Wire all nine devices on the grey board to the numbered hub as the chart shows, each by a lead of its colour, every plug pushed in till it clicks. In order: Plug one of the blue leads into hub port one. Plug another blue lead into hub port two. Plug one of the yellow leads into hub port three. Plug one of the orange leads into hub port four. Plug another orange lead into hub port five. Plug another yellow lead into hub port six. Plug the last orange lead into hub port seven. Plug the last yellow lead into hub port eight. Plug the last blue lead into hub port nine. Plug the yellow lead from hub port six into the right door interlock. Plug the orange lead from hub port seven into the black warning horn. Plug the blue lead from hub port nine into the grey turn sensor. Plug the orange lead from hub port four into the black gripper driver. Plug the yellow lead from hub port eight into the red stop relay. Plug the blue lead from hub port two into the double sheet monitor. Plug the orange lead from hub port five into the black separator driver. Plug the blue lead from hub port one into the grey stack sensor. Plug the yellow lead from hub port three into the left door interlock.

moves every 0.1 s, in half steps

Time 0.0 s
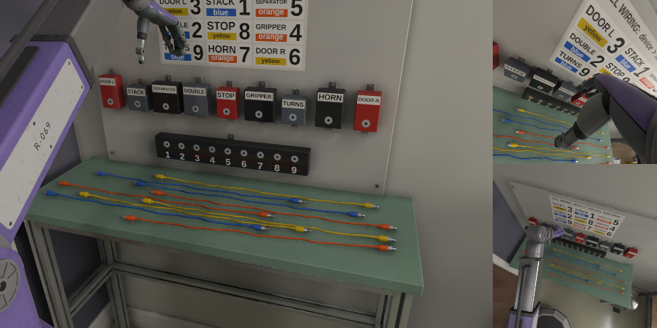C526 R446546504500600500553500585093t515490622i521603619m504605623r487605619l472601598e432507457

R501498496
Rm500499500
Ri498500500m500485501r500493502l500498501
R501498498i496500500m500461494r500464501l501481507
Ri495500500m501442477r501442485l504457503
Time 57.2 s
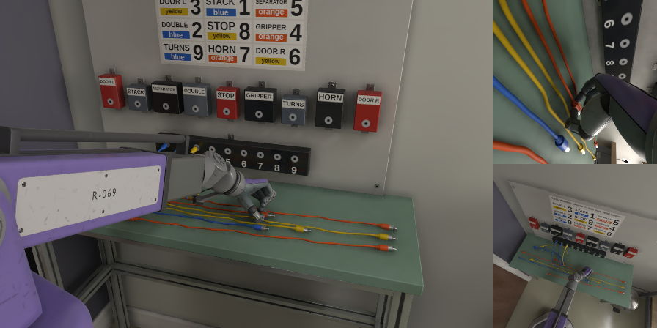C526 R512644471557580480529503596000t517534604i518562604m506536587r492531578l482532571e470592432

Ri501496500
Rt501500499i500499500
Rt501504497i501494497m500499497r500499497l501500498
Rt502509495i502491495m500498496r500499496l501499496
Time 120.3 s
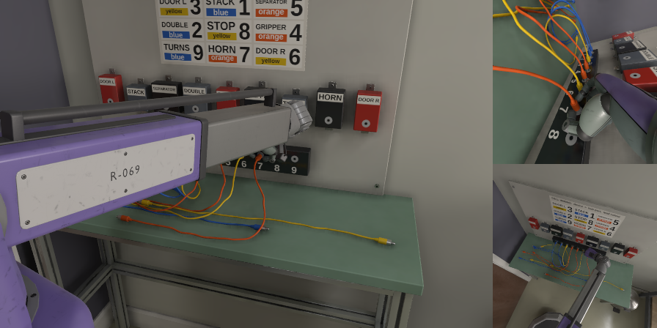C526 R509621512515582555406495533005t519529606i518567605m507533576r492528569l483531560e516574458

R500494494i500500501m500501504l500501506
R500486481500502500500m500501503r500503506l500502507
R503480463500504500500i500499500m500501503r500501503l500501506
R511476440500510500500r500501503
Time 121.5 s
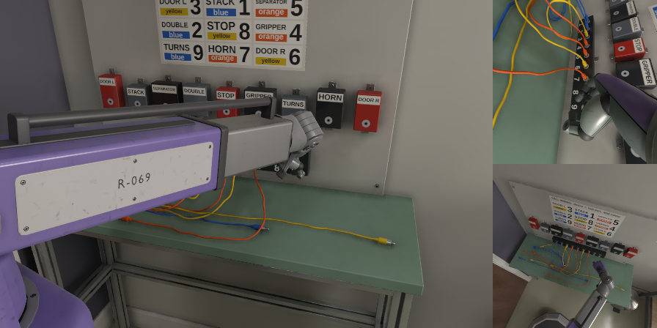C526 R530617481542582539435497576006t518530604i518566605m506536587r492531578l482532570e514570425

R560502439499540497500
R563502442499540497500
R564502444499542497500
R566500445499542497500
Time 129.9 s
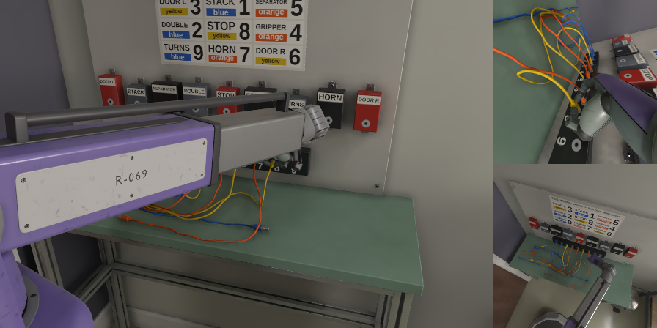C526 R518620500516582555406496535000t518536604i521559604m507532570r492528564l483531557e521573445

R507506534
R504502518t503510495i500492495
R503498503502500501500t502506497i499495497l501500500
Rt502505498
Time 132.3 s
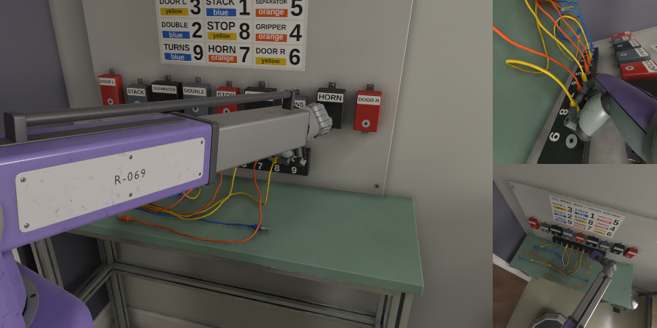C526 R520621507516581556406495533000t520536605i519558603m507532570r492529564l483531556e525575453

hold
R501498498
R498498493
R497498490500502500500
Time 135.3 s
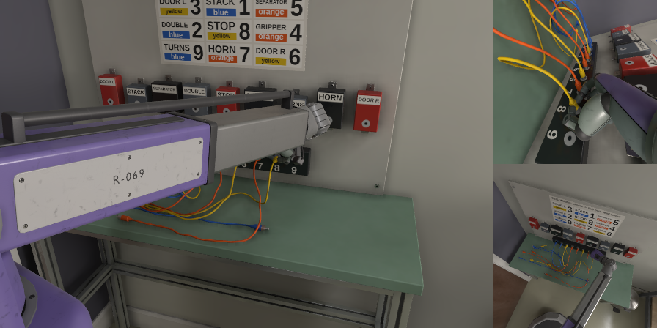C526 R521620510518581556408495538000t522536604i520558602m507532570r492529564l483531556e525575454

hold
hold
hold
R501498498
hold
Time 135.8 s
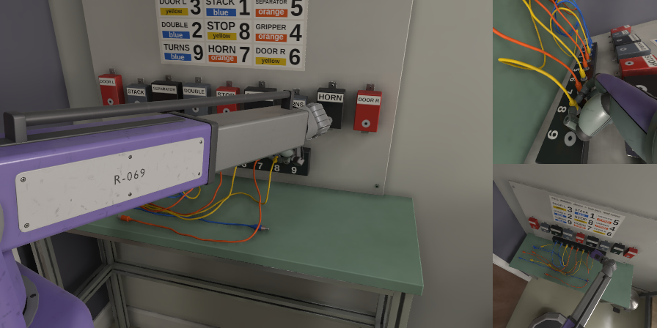C526 R521620509518581556407494538000t521536604i519558602m507532570r492529564l483531556e524575454

hold
hold
hold
R501498498
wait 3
Rt500513492i502489494r500500499
Rt500502499i500498499r500500499l500500501
Rt500499500i500501500r499500500l499500500
Rr499500500l501500500
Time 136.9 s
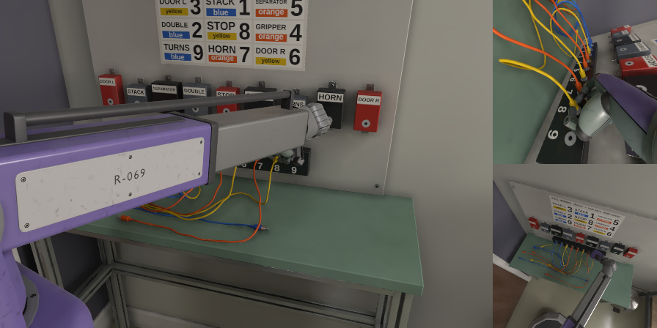C526 R521620509518581556408495538000t521535605i519560603m507532570r492529564l482531556e524575453

Rt500499500i500501500r500500499l501500500
Rt500499500r501500500l501500500
Rt500495500i500503501
Rt498493501i499506502m500501507r499501506l500501504
Ri499507502m499502509r499500506l500500505
Rt497498499i499503501m499503510l499500509
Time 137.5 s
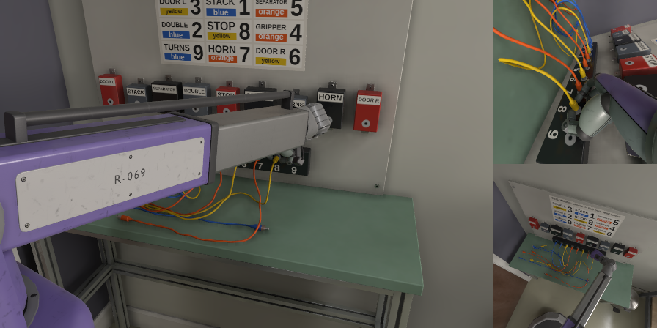C526 R521621509518581556408495538006t519528606i518566605m507533576r492529569l483531559e524575454

R498492493t498501498m499503509r499502507l500499508
R498482487500502500500m500502507r499502506l500501508
R498474476500510500500m500501505
R496474464499522497500r500501503l500502504
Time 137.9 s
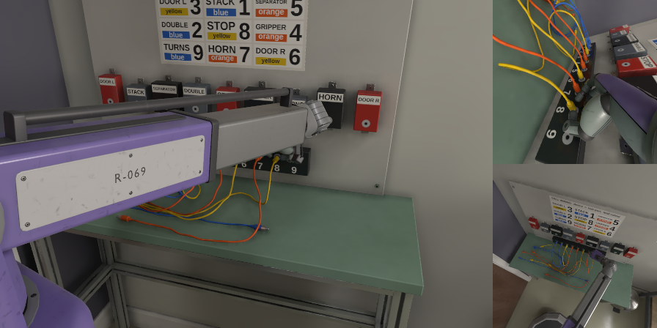C526 R521618507520581555409495540007t518529604i518566605m506536585r491531576l482531568e523572451

R493478453499530497500m500501502l500501502
R494482447500536500500l500501502
R497484442500538500500
R498486440499540497500
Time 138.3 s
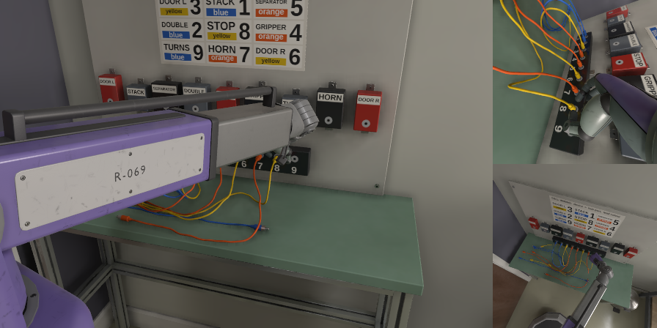C526 R520614497532581548421495561007t517529604i518566605m507536587r491531578l482532570e513569438

R500490441499540497500
R499492442499538497500
R499496442499538497500
R498498440499540497500
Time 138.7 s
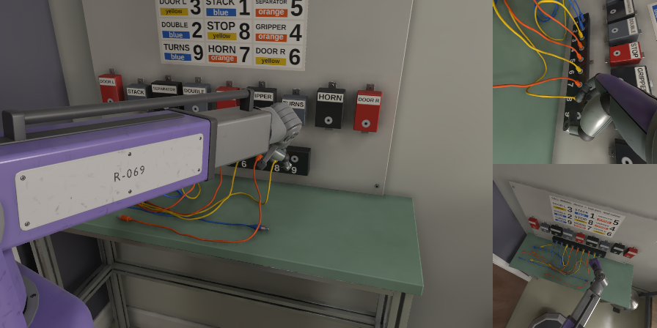C526 R521613485546581537441497580007t517529604i518566605m507536587r491531578l482532570e503567425

R498498440499540497500
R499500442499538497500
R499504442499538497500
R501508443498538499500
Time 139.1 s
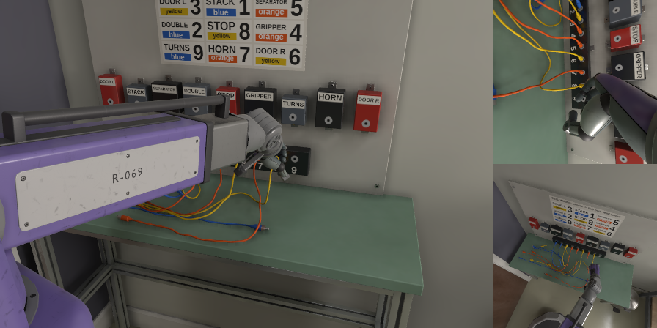C526 R521614472555581522465498594007t517529603i518566605m507536587r491531578l482532570e492567416

R501512443498540499500
R501520445496540499500
R500528451497540497500
R502538460497540497500
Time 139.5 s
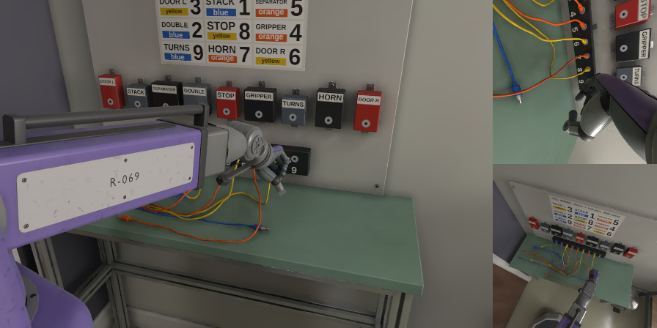C526 R521618461559581505493499600007t517529604i518566605m507536587r491531578l482532570e484570410

R501546468499538497500
R502550477498538499500
R501550485498536499500
R501544492497532497500
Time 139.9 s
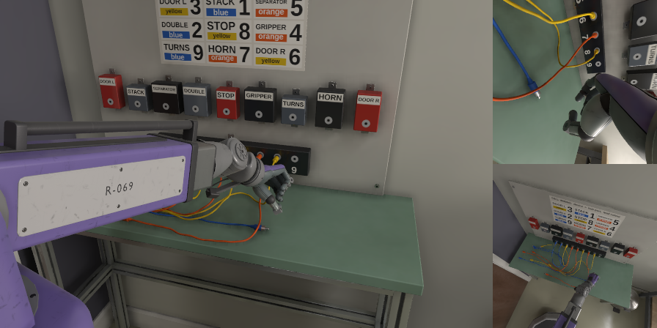C526 R521628455559580489519499598007t517529604i518566605m507536587r491531578l482532570e478578412

R502538494499524497500
R501534496498514499500
R501528496
hold
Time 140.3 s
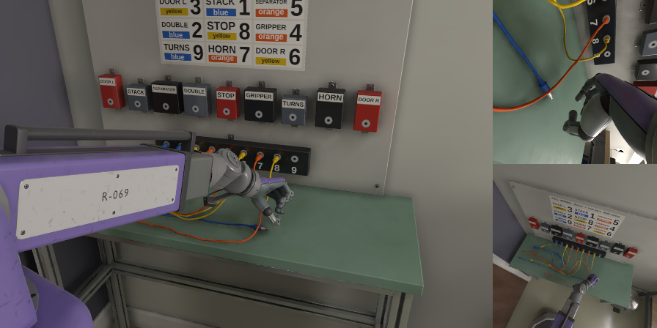C526 R522635454558580482530500595007t517529604i518566605m507536587r491531578l482532570e476584415

R499504497
hold
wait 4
R503500499
hold
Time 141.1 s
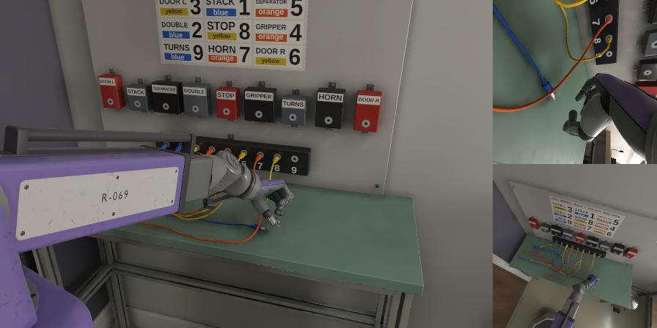C526 R521636454558580481530501595007t517529604i518566605m507536587r491531578l482532570e476585415

hold
hold
R495514496
R491528495502498501500
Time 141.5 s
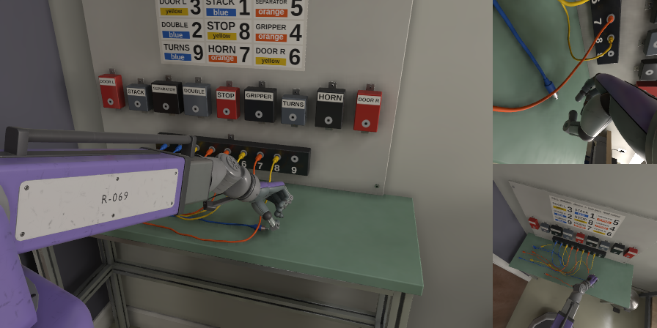C526 R521638454558580481530501595007t517529604i518566605m507536587r491531578l482532570e476586415

R486534497
R478530501
R471520504
R463508508
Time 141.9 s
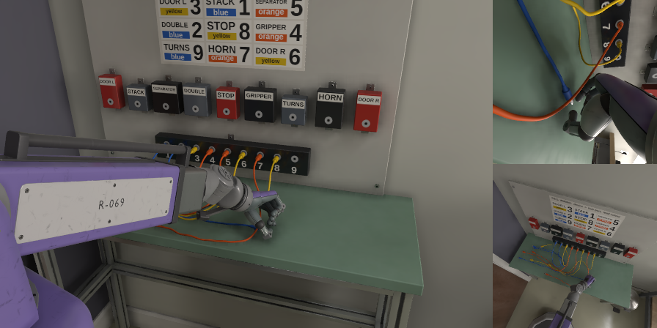C526 R516643455558580483529500596007t517529604i518566605m507536587r491531578l482532570e473591415

R462502510
R461500509
R465498509
R470498506
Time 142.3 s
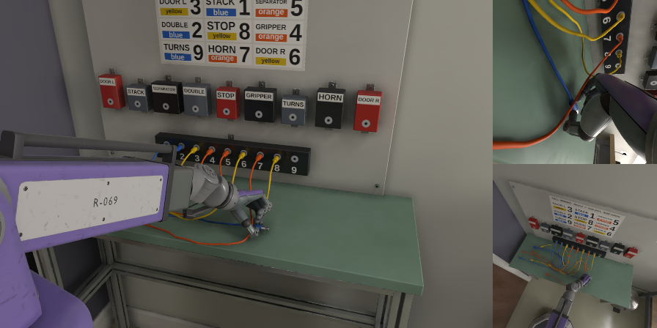C526 R508643457558580482529500596007t517529604i518566605m507536587r491531578l482532570e466591417

R486500503
R500504500
R508506496
R506506496
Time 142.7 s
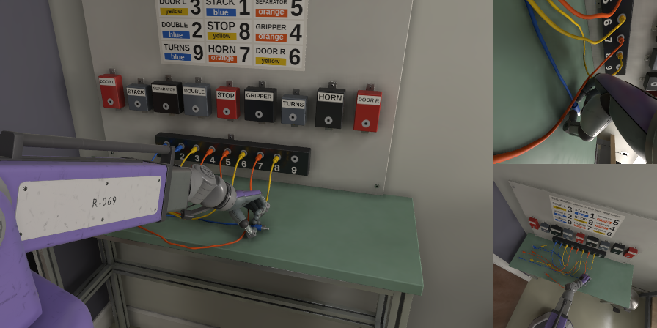C526 R508644457558580483529500596007t517529604i518566604m507536587r491531578l482532570e465592417

R503504497
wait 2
Rt500503501i500498501
Rt500504500i500496500
Rt500504500
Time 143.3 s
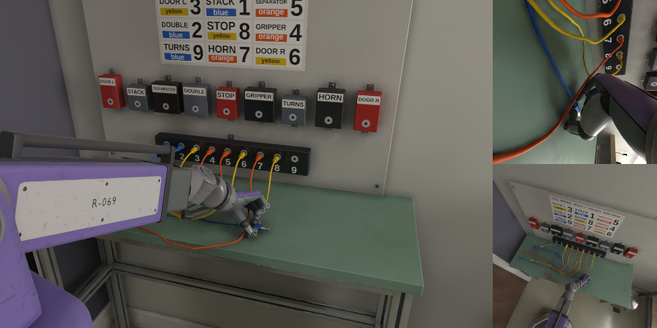C526 R508644457558580483529499596004t517532604i518565604m507536587r491531578l482532570e466592417

Rt500503500
Rt500502500i501496500
Rt500502500
Rt500502500i500496500
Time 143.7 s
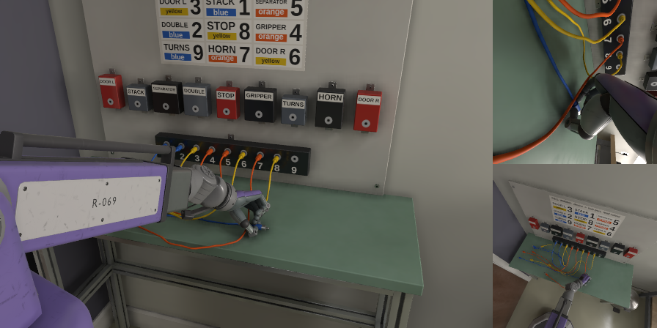C526 R508644457558580483529499596000t517535604i518564604m507536587r491531578l482532570e466592417

Rt500502500i500496500
Rt500502500i500496500
Rt500497500
Rt500500499i500497499
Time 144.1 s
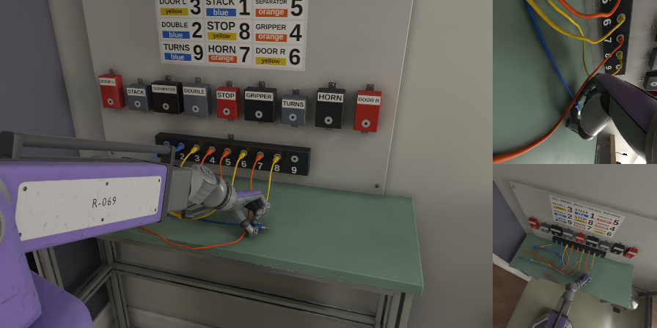C526 R508644457558580483529499596000t517535604i518562605m507536587r491531578l482532570e466592417

Rt501505497i501493497m500498496r500499496l501500498
Rt501510495i502490495l502499496
Rt501510495i502490495m500498496r500499496
Rm500498496r500499496l502499496
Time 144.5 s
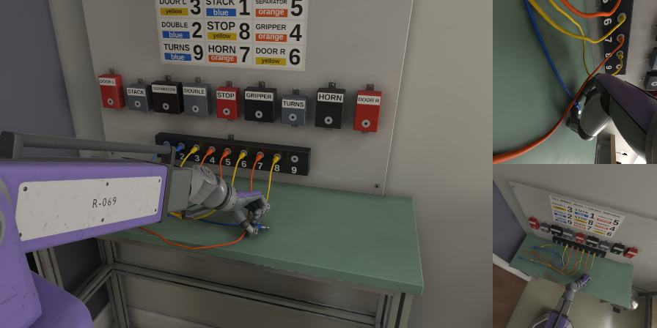C526 R508644457558580483529500596000t517537603i519560603m507534583r492530575l483531566e466592417

Rm500498496r500499496l501499496
Rm500499496r500499496l501499496
Rt502509495i502490495m500499496r500499496l501499496
Rm500499496r500499496l501500497
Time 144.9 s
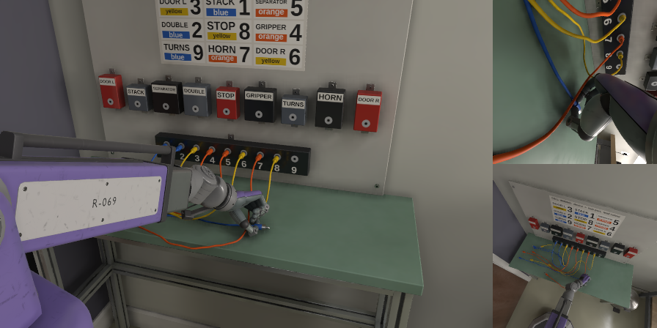C526 R508644457558580483529500596000t517537603i519560603m507533578r492529570l484530561e466592417

R503500497m500499496r500499496l501500497
R514484497m500499496r500499496
R527466495500498500500
R540456495500488500500t501507496i501493497m500500497r500500496l500501499
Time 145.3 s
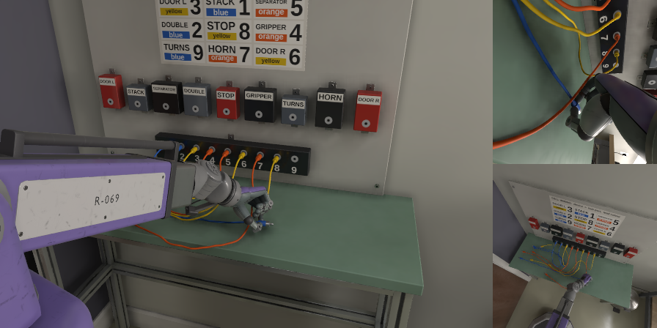C526 R511640457558580483528500596000t518537604i519560603m507532573r492528567l484530558e468589416

R546456497502478501500t500505498i500496499m500500497
R544460503502468501500i501495498l500501499
R537462509501462503500t501507497i501494497m500501498r500500497
R531464515501460503500t501508496i501493496
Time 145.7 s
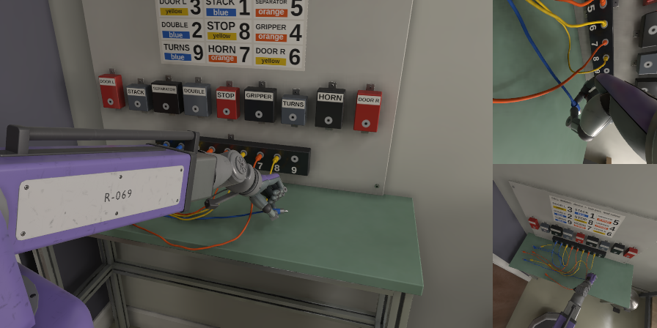C526 R520632459559581497505500600000t517536604i519560604m507532570r492528565l483531556e479582412

R527464518502460501500t501509495i501492495
R524466521502460501500t501510495i502491495r500501498
R523466525502458501500t501511494i502490494
R521468531501458503500
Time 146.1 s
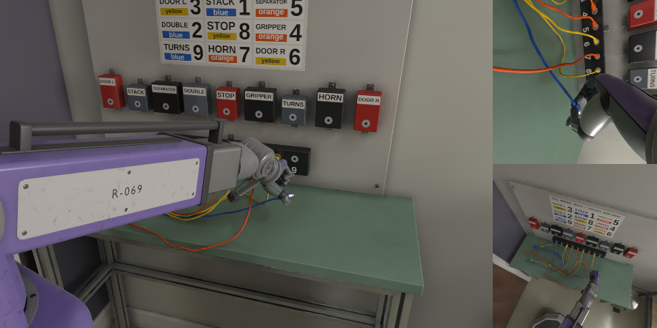C526 R525625464557581514477499597000t517537604i519560604m507533570r492529564l483531556e490577411

R518472534501458503500
R514474539501458503500i502490495
R513478541503458503500
R510484542503458503500
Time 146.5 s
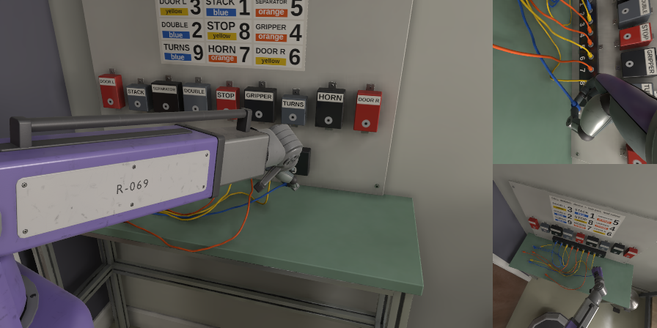C526 R527620473549581531449498586000t517537604i519560604m507533570r492529564l483531556e502573415

R510490544501458503500
R507492545501458503500
R507494547501458503500
R507498545501458503500
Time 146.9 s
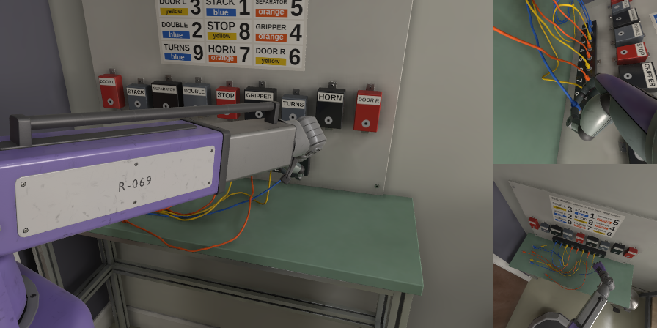C526 R529619483537582544426497568000t517537604i519560604m507533570r492529564l483531556e515572424

R507500545501458503500
R507500545501460503500
R508500543501460503500
R507500539499464502500
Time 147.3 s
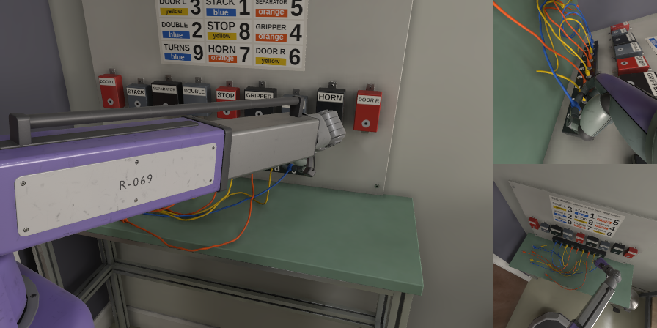C526 R530620493522582553410496544000t517537604i519560604m507533570r492529564l483531556e527573436

R507500534499470502500
R506502532499482502500
R505502527
R503500516t502508496i501494497
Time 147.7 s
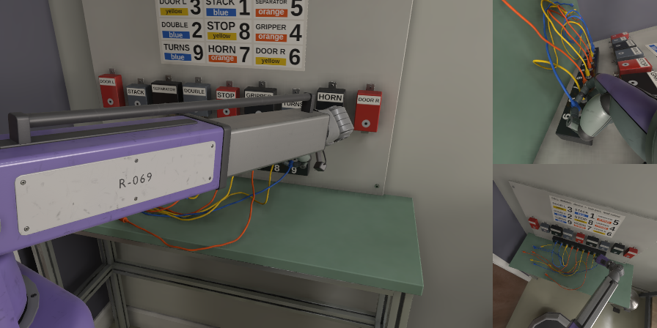C526 R531620500515582555406495534000t517537604i519560604m507533570r492529564l483531556e534574446

R501498504502500501500t502505497i501496498
R501498498
hold
hold
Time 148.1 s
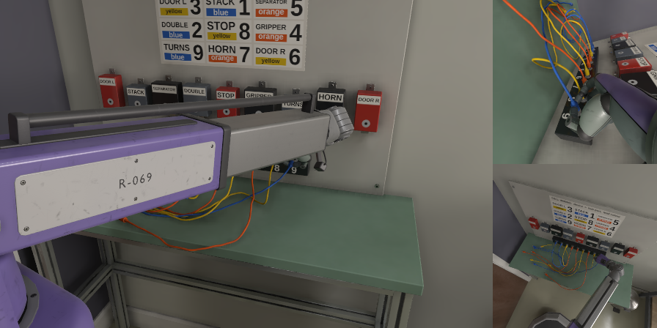C526 R531620500515582556406494534000t518536604i519560604m507533570r492529564l483531556e534574447

hold
hold
hold
hold
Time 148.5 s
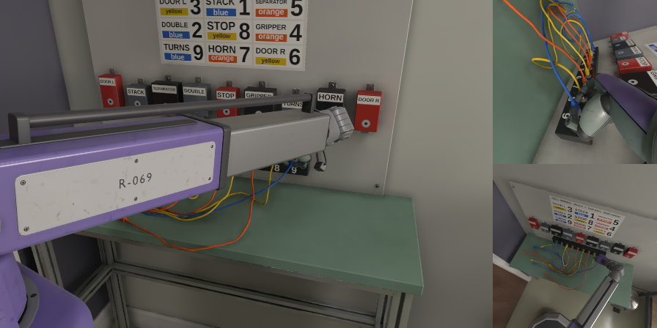C526 R531621500515582556406494534000t518536604i519560604m507533570r492529564l483531556e534575447

R503498503t501507496i501493496
R504500506
R506498508
R505498510
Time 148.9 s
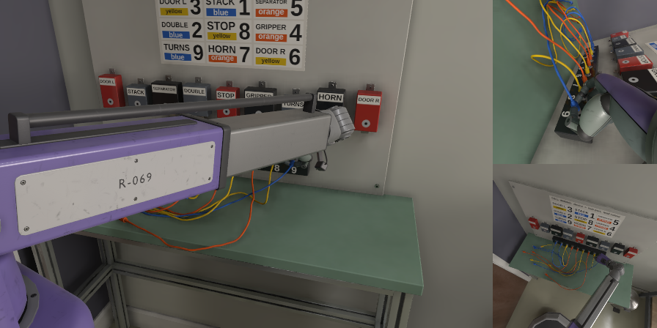C526 R532621502515582555406494534000t518536604i519560604m507533570r492529564l483531556e535575448

R504496512
R503498510
Rt500509495i501493496
Rt499510494i501491495
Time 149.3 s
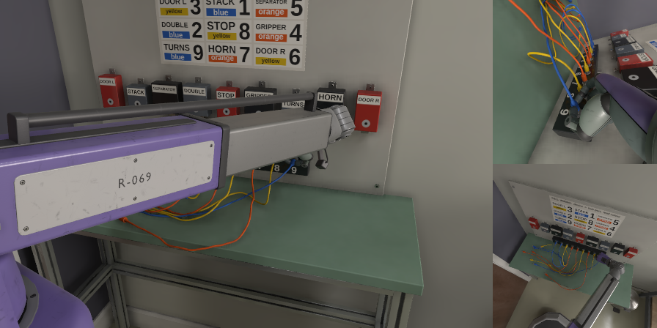C526 R532621503515582555406494534000t519536604i519560603m507533570r492529564l483531556e536575450

Rt500512494i502490495
Rt500514492i502489494
Rt500515491i502487493
Rt500517489i502486491
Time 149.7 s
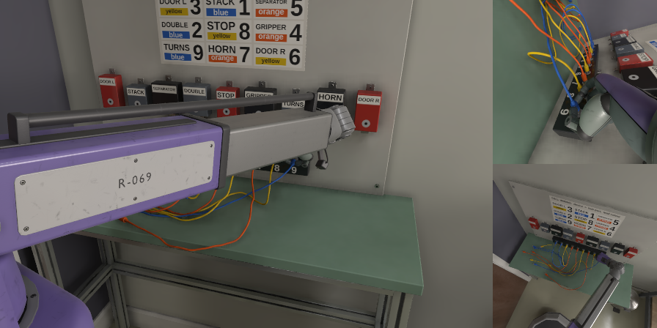C526 R532621503515582556406494534000t519536604i521559604m507533570r492529564l483531556e536575450

hold
Rt501517489
hold
hold
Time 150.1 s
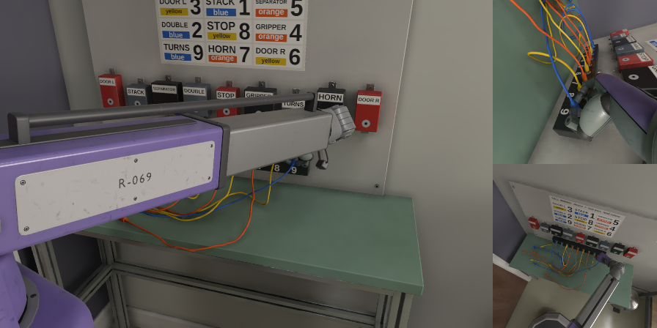C526 R532621503515582556406494534000t519536604i520559603m507533570r492529564l483531556e536575450

R500498506t501520486i502484489
R500496511t502521485
R502496513
R503498516i503484489
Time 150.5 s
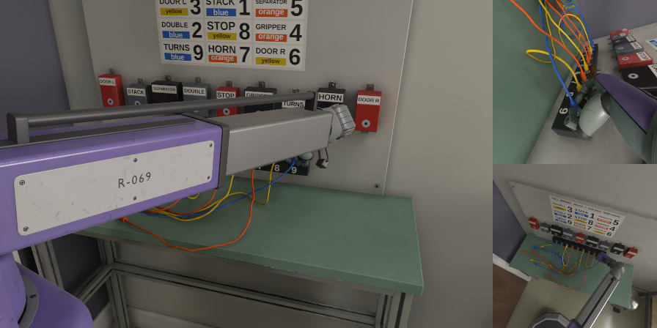C526 R533620504515582555406494534000t520536604i520558603m507533570r492529564l483531556e536575451

R504500518
R504500518
R503500514
hold
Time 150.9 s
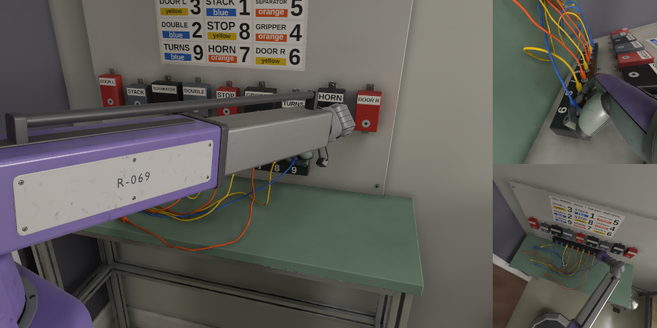C526 R533621506515582556406494533000t522536604i519558602m507533570r492529564l483531556e537575452

hold
hold
hold
hold
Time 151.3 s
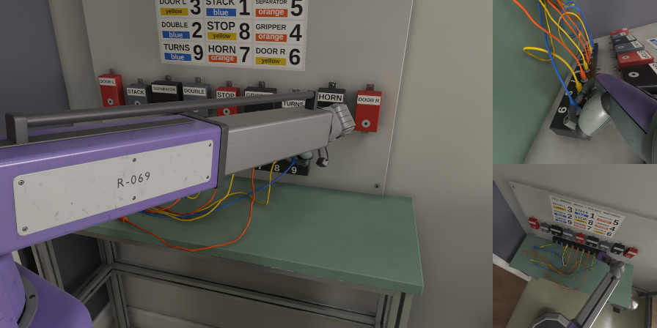C526 R533621506515582556406494533000t522536604i519558602m507533570r492529564l483531556e537575452

hold
hold
hold
hold
